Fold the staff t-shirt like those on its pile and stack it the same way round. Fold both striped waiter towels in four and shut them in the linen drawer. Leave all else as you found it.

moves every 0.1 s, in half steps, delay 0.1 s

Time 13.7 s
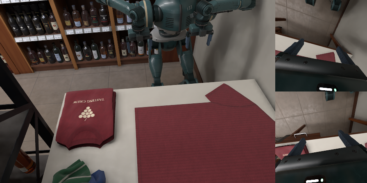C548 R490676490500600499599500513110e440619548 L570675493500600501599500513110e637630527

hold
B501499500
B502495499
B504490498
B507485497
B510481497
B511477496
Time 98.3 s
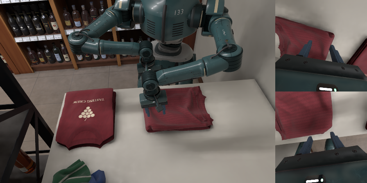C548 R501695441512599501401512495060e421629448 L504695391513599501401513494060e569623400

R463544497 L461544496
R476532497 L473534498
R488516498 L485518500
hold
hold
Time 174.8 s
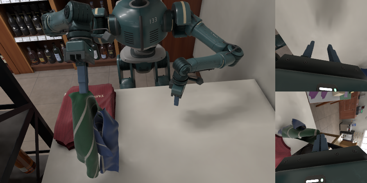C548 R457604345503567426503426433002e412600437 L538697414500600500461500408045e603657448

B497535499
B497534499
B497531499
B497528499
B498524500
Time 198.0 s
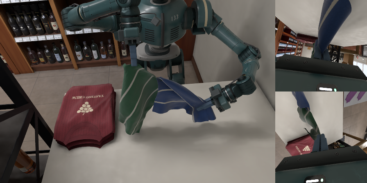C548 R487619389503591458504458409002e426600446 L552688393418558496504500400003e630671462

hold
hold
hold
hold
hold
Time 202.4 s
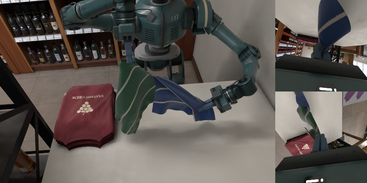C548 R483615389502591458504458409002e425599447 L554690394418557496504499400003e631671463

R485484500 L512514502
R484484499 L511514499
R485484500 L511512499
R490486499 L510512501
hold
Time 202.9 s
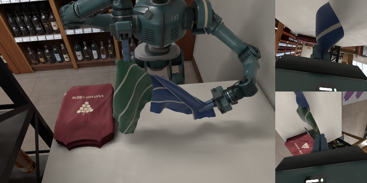C548 R480612389502591458504458409002e424598448 L555691394417556496505500400003e631672463

hold
hold
hold
hold
hold
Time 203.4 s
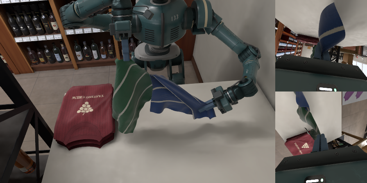C548 R481612389502591458504458409002e424598447 L555691394417556496505500400003e631672463

hold
hold
hold
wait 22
L508510501501500496497
hold
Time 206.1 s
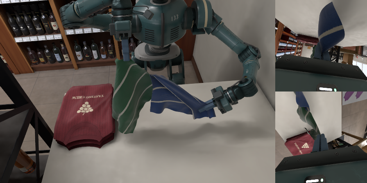C548 R481612389502591458504458409002e424598447 L555691394418556496505500400003e631672463

hold
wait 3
R489488501
R487486500 L510512501
R487484500 L510514501
R485484500 L513516500
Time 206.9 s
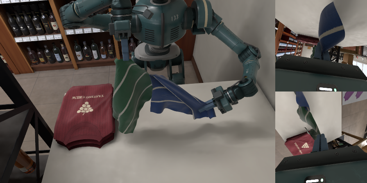C548 R480612389502591459504459409002e424598448 L555691394418556496504500400003e631672463

R485482500 L515516500
R484480499
L514516502
hold
L515518500
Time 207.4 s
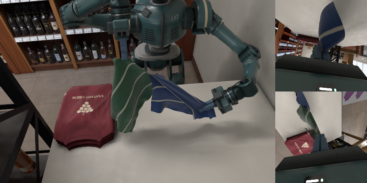C548 R479611389503591459505459409002e424598448 L555691394417556496504500400003e631672464

hold
hold
R485482500 L516518501
R482478498 L518520502
R479476500 L518522502
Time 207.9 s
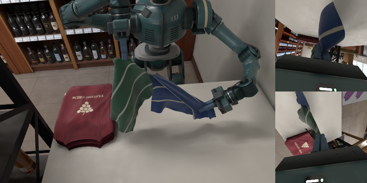C548 R479611389503591459505459409002e424598448 L555691394417556496504499400003e631672464

R479476500e495484517 L518522502
R479476500495504503500e493480521 L518522502
R479476500e494482519 L520522502
R480478498
L521524500
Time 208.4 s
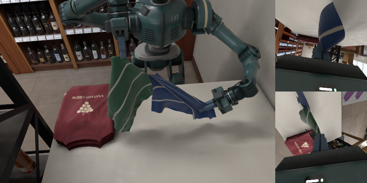C548 R478609389504591459505459409002e423596450 L555692394417555496504499400003e631672464

hold
hold
L520522502
hold
hold
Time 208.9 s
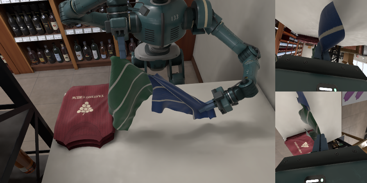C548 R478610389504591459505459409002e423596450 L555692394417555496504499400003e631672464

hold
hold
hold
hold
hold
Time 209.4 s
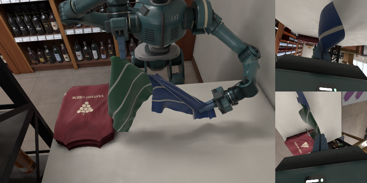C548 R478610389504591459505459409002e423596450 L555692394417555496504499400003e631672464

hold
hold
hold
hold
hold
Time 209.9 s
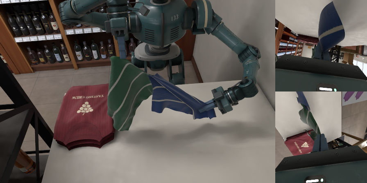C548 R478610389504591459505459409002e423596450 L555692394417555496504499400003e631672464

hold
hold
hold
hold
hold
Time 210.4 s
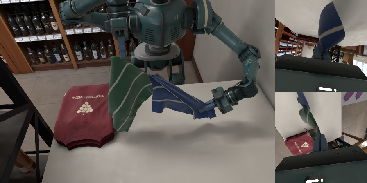C548 R478610389504591459505459409002e423596450 L555692394417555496504499400003e631672464

hold
hold
hold
hold
hold
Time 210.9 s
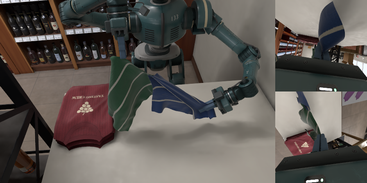C548 R478610389504591459505459409002e423596450 L555692394417555496504499400003e631672464

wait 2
R479478500 L521524500
R477476499 L523526501
R477474499 L525526502
R477474499 L525526502
hold
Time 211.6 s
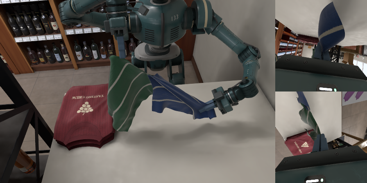C548 R477609389504591459505459409002e423596450 L556692394417555496504499400003e631672464

hold
L523526501
hold
hold
R498498499 L502500501
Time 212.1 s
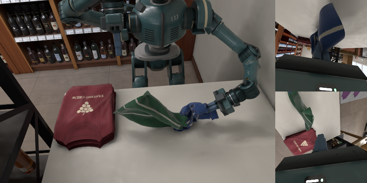C548 R475606389502590457504457410000e423595451 L559695394418558496505500400003e632672465

R498500499 L500502500
R498500499
L500500500
R500500500 L500500500
hold
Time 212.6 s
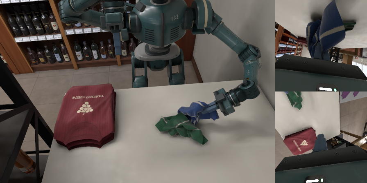C548 R474606389501590457504457410000e423595451 L559696394418558496505500400003e632672465

hold
hold
hold
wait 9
L500486500
L498468499499500502500
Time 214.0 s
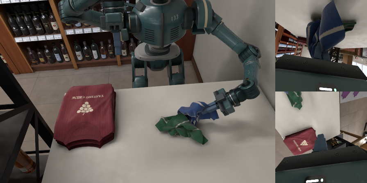C548 R474606389501590457504457410000e423595451 L559696394418558496505500400003e632672465

L499450497499500504500
L497438497501500504500
L497432497501500504500
L497430497498502506500
L497432497498502506500
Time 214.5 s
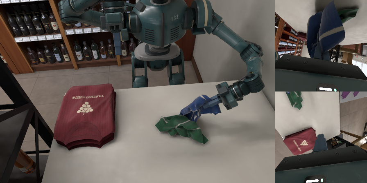C548 R474606389501590457504457410000e423595451 L558678393416554496504500400003e632667462

L495432496496500505500
L491432495492498504500
L491432495486498504500
L491432495484500505500
L491432495484500505500
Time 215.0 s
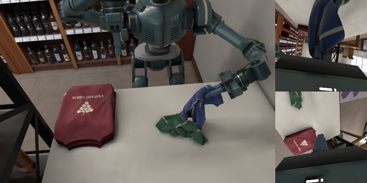C548 R474606389501590457504457410000e423595451 L556662392414551492505493400003e632662459

L489430494484498505500
L491432495484498505500
L491432495484498505500
L491434495484500505500
L492446498486500504500
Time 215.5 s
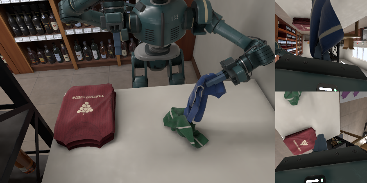C548 R474606389501590457504457410000e423595451 L554643390412545483507478403003e632656456

L494462498491498503500
L496478499495498503500
L498492499497500501500
L501500498
hold
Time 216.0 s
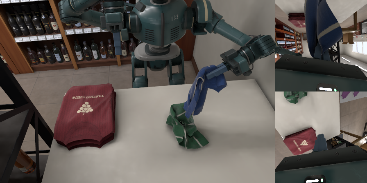C548 R474606389501590457504457410000e423595451 L553636390411542480508472404003e631655455

hold
hold
hold
hold
hold
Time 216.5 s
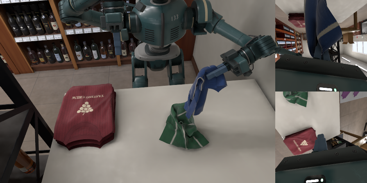C548 R474606389501590457504457410000e423595451 L553636390411542480508472404003e631655455

hold
hold
hold
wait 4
R505518497503502499534
R511540493505506497500
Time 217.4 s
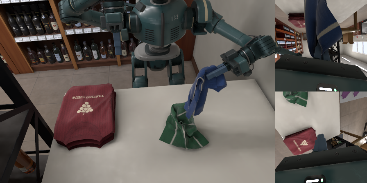C548 R475607389502591458503458409000e423595451 L553636390411542480508472404003e631655455

R514564488509508499500 L500500500
R519578485511510497500
R524586484514512496500
R524588484514512496500
R522586484511512497500
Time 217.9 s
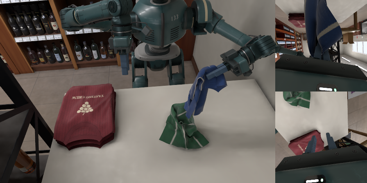C548 R480628385500595468493468406034e424602445 L553636390411542480508472404003e631655455

R522586484511512497500
R524586484512512495500e514526477
R524586484514512496500
R523584486514512496500
R528586486511510497500
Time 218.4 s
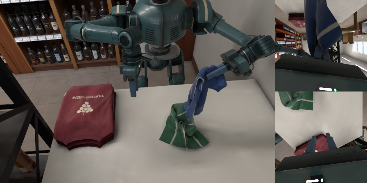C548 R487654381500598481480481404034e428611438 L553636390411542480508472404003e631655455

R531584487509510499500
R535582490509512499500
R538580491509512499500
R541580490509512499500
R543578491507512498500
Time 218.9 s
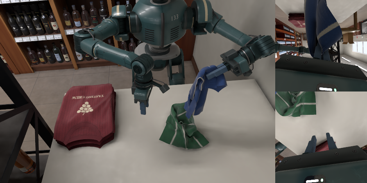C548 R496674378500599489471489405034e438620431 L553636390412542480508472404003e631655455

R542578492507512498500
R542578492507512498500
R542580492508512501500
R543580491508512501500
R541576490507512498500
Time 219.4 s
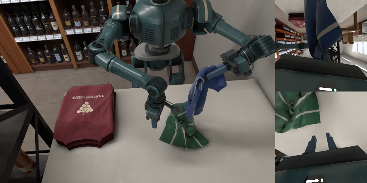C548 R508696376499600497460497408034e451632426 L553636390412542480508472404003e631655455

R533562494505508497500
R522544497504506499500
R513522498
hold
hold
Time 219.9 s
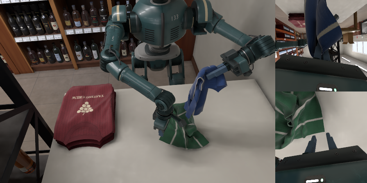C548 R513706375500600500455500410034e459638425 L553636390411542480508472404003e631655455

hold
hold
R501508498
R503518497
R505528497
R506534495
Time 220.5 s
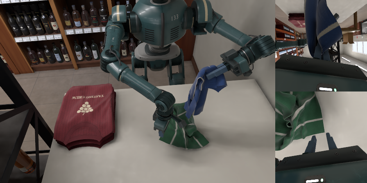C548 R514710374500600500455500410034e460640425 L553636390411542480508472404003e631655455

R506538495
R504538499
R500530500
R500522500
R501512498
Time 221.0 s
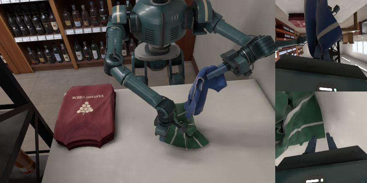C548 R514718374500600500455500410034e462645425 L553636390411542480508472404003e631655455

hold
R500500500
hold
R500502500
R499512502
R499522502
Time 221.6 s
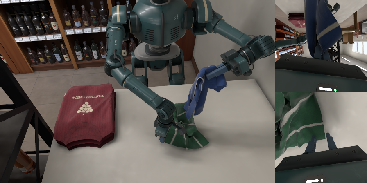C548 R514719374500600500455500410034e463646425 L553636390411542480508472404003e631655455

R500520500
R502512501
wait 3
R500508500
hold
R500506500
hold
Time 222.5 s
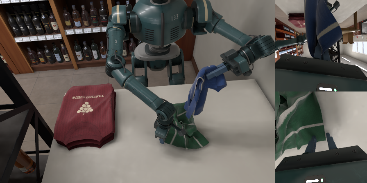C548 R514722374500600500456500410034e463647425 L553636390411542480508472404003e631655455

hold
R502506501498502499497
hold
R500506500500500500500
R498506499500500500497
hold
R498508499500500500497
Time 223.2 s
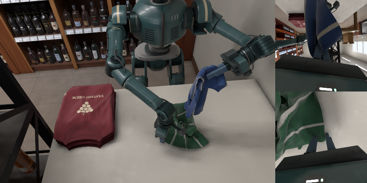C548 R514722374500600500455500411028e463647425 L553636390411542480508472404003e631655455

hold
R498506499499500502497
hold
R499508497498500499497
hold
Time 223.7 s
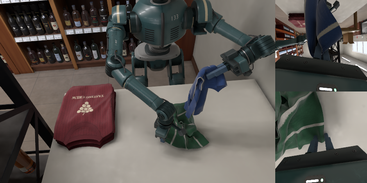C548 R515722374500600500455500411020e463647425 L553636390411542480508472404003e631655455

R498508499500500500497
R498506499
R498508499499500502497
hold
R498506499500500500497
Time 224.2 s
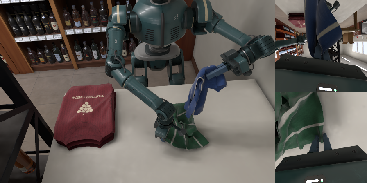C548 R515722374500600500455500411015e463647425 L553636390411542480508472404003e631655455

R499508497500500500500
R497508497500500500497
hold
R496506499499500502497
hold
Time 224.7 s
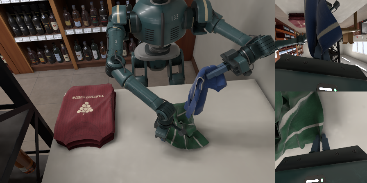C548 R515722374501600501456501410005e463647425 L553636390411542480508472404003e631655455

R498508499
hold
hold
R498506499
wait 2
R498496499500502500497 L503500499
R496484499 L504500499
